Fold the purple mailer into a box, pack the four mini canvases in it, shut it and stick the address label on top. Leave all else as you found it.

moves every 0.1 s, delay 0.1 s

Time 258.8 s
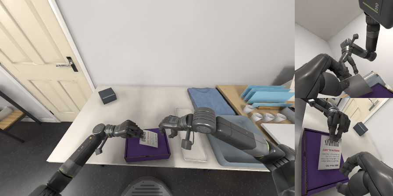C543 R520622311500600500418500558021t515529624i523565625m507565625r491540566l478539560e613595272 L489622310592538493462593503000t515459624i524449626m506447625r490458556l478458551e404626248 E500541

R460516497 L494518500
R484506498 L495515499500501500500
R499509499 L498510499
R502518499
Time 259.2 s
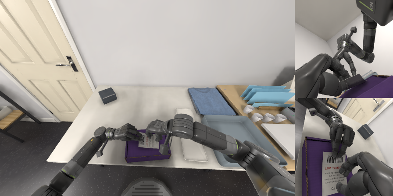C543 R507628310500600500418500558021t515529624i523565625m507565625r491540566l478539560e599605279 L488630309593537492463593503000t515459624i524449626m507447625r490457556l478458551e406627247 E500541

R501520499
R501514500
R501508500 L499499500
hold
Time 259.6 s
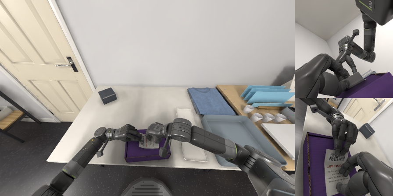C543 R506634310499600501418498558020t515529624i523564624m507565625r491540566l478539560e599608276 L488631309592538492463593503000t515459624i524449626m507448624r490457556l478458551e406627248 E500541

Rt500502500i500502501
Rt501506499i500500501m500498500r500500498l501500498
R502506500499501498500t501509498i500498500m499496499r500500497 Lt501488496i497509496m499504498
Rl501500497 Lt500495498i499504498m500502499
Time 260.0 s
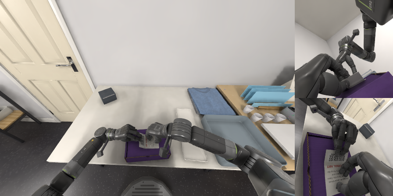C543 R506634310498600501418498558017t515532624i523563625m507564625r491540565l479539559e599608276 L488631309592538492462593503000t515459624i524449626m507448624r490457556l478458551e406627248 E500541

Rt499495501i500502501m500502501r499500502l500500501 Lt500501500i500499500m500499500
R503505499r499500502
R503505499i500503502 Lt500501499i500497500m500497500
Rt500496501m500503501r500500501 Lt500501499i500497500m500497500
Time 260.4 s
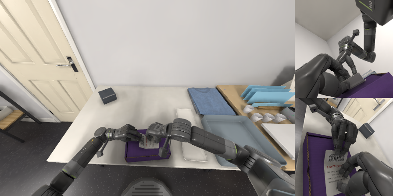C543 R506634310499600501419498558017t515531624i523563625m506563625r490540566l479539559e599608276 L488631309592537492463593503000t514463624i524448626m507448624r490457556l478458551e406627248 E500541

Ri501503502m500503501 Lt500503499i500494500m500495500
Ri501503501 Lt501506500i500490500m500492501r500500503l500500503
Ri501504501 Lt501507500i500492500r500502506l501502505
Rt500499500 Lt501506500r500501504l501503505
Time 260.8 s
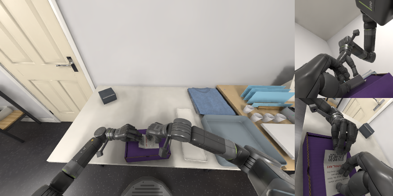C543 R506634310499600501419498558020t515529624i524563625m506565625r490540566l479539559e599608276 L487631310592537492463593503013t515468624i524440625m507441625r490457558l478458552e406627248 E500541

Lt501504500r500502506l501502504
Ri501505501 Lm500499500l500500503
Lr500502503l500500502
Lr500500502l500500502
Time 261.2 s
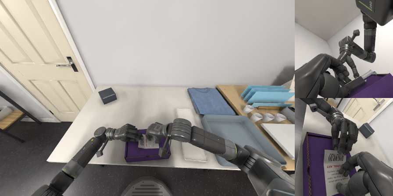C543 R506634310499600501419498558021t515529624i524563625m506565625r490540566l479539559e599608276 L487630310592537492463593503019t515472624i524437625m507438625r490460564l478460558e406627248 E500541

hold
Ri501505501 Lt500501501r500500501l501500501
L498499501
Ri501506501 L495497501
L491496501
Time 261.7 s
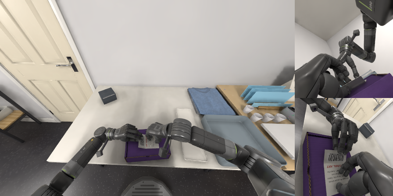C543 R506634310499600501419499558021t515529624i524564625m506565625r490540566l479539559e599608276 L487630310592538492463593503020t515472624i524437625m507437625r490460566l479461559e406627248 E500541

L487497502t501498500
L485497502
Rt500501500i499500501 L485497502t502495499
Rt500501500i498497500 L488498502t502494499
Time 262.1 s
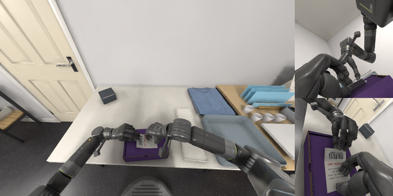C543 R506634310498600501419498558025t515528624i525571626m506566626r490540566l479539559e599608276 L483630310592537492463593503023t514475626i524437625m507437625r490460566l479461559e404626247 E500541

Ri498496500m500499501 L496500501t500496499
Ri499496500m500499500 Lt499498500
Ri499495499
Ri499494499
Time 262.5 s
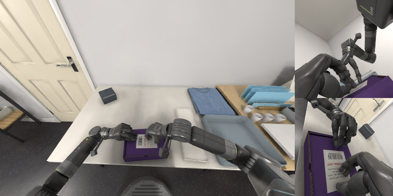C543 R506634310498600501419498558023t515529624i524569626m506565626r490540566l479539559e600608276 L481629310592537492463593503017t515469625i524437625m507437625r490460566l479461559e403625247 E500541

hold
Ri498493499
Ri498493499 L502500502
Ri498492498
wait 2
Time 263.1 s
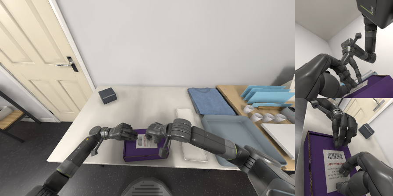C543 R506634310498600501419498558020t515529624i523564625m506565625r490540566l479539559e600608276 L481629310592537492463593503017t515469625i524437625m507437625r490460566l479461559e403625248 E500541

Ri501502500
Ri501504501 L491498501
Rt499498500 L467495503e486493496
R501502501 L447490500e476487492
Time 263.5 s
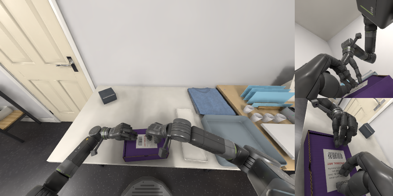C543 R506634310499600501419499558019t516530624i523563625m506565625r490540566l479539559e599608276 L479629310592537492463593503017t515469625i524437625m507437625r490460566l479461559e402624248 E500541

R494493501m500499501 L441483491e469482484
R485488501 L444478483
R475491500 L445475478
R474501499t500501500 L454478480
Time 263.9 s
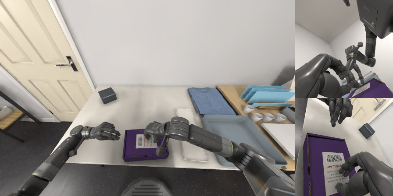C543 R503632310500600500419500558021t515528624i523564625m506565626r490540566l479539559e595608279 L456623307592538493462593503017t515469625i524437625m507437625r490460566l479461559e390617241 E500541

R484510498 L476488489
R495508499 L495496497
R500496500
R494488500m500501500
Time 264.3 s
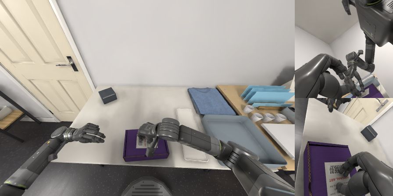C543 R496634309500600500419500558020t515529624i523564625m506564625r490540566l479539559e589611281 L444617302592537493463593503017t515469625i524437625m507437625r490460566l479461559e383610236 E500541

R478491499
R471501498
R481510498
R494513500
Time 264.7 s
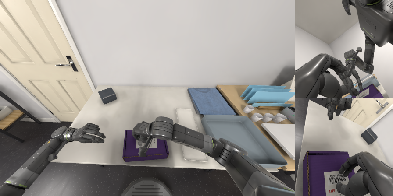C543 R488631309500600500419500558021t515529624i523564625m506565626r490540566l479539559e580612285 L444617302592537492463593503017t515469625i524437625m507437625r490460566l479461559e383611235 E500541

R501508500
hold
hold
Ri501500500
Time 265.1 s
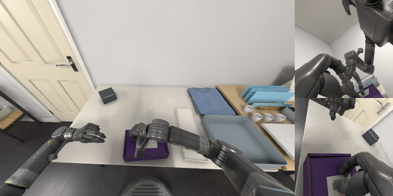C543 R486634309500600501419499558020t515530624i523565625m506564625r490540566l479539559e579613285 L444617302592537492463593503017t515469625i524437625m507437625r490460566l479461559e383611236 E500541

Rt500499500m500501501
R503502500t500497500i501503500m500504501 Lt500501500i500499500m500499500
R509487501500500501500t500490500i500509500m500511501 Lt500507500i500493500m500493500
R517468503501500503500t500484500i500517500m500518501 Lt500512500i500488500m500488500
R532465507504500506500t500483500i499517500m500518500 Lt500517500i500484500m500484500
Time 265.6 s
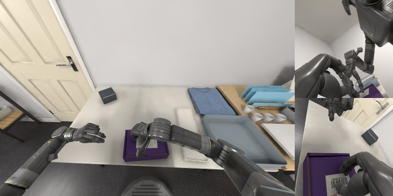C543 R488630309499600501419498558032t515524624i524570625m506571626r490540566l479539559e580613285 L444617302592537492463593503024t515472625i524433625m507434625r490460566l479461559e383611236 E500541

R548478511506500509500t500487500i500513500 L501499500t500517500i500483500m500483500
R556488513507500511500i500506500 Li500489500
R558490514508500511500
R557491513508500511500e563465451
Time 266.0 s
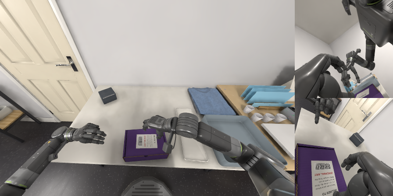C543 R507621314485598510420482557062t515509624i524585625m506586625r490540566l479539559e601606276 L444617302592537492463593503060t515490625i524415626m507415625r490460566l479461559e383611236 E500541

R556490511508500511500
R557489510508500511500
R555490511507499511500
R538493509505500508500
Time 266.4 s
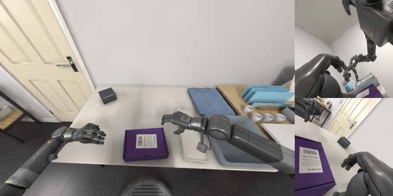C543 R530617319470593521424463554063t515508624i524585625m506586625r490540566l479539559e625589255 L444617302592537492463593503062t515492625i524415626m507415625r490460566l479461559e383611236 E500541

R516497506
hold
hold
hold
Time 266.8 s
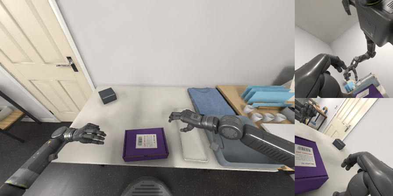C543 R537616321465591524426457553063t515508624i524585625m506586625r490540566l479539559e631578248 L444617302592537492463593503062t515492625i524415626m507414625r490460566l479461559e383611236 E500541

hold
hold
R500499500 L499499500
hold
L499500500
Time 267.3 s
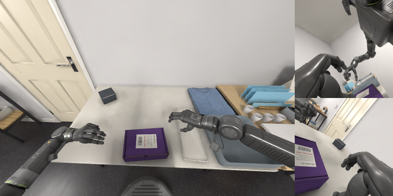C543 R537616321465591524426458553063t515508624i524585625m506586625r490540566l479539559e631578248 L443617302592537492463593503062t515492625i524415626m507414625r490460566l479461559e382611236 E500541

hold
hold
hold
hold
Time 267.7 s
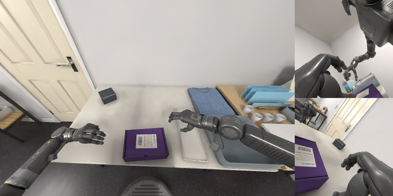C543 R537615321465591524426458553063t515508624i524585625m506586625r490540566l479539559e631578248 L443617302592537492463593503062t515492625i524415626m507414625r490460566l479461559e382611236 E500541

hold
hold
hold
hold
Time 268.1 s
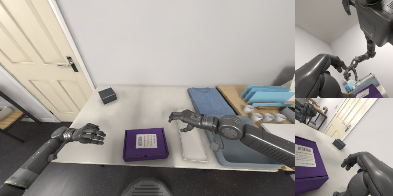C543 R537615321465591524426458553063t515508624i524585625m506586625r490540566l479539559e631578248 L443617302592537492463593503062t515492625i524415626m507414625r490460566l479461559e382611236 E500541

done
